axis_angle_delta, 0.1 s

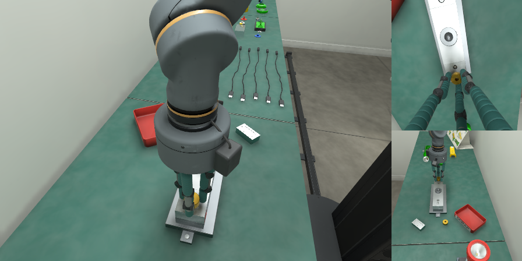R 527 336 85, 0 -1 -100, -84 -54 1, 28. Camera 472 563 462, 16 -73 -66, -97 -24 2

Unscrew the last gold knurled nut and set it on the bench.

position: 0.0 0.0 0.3; rotation: 0.00 0.00 1.00 28.0; gripper: 2.0
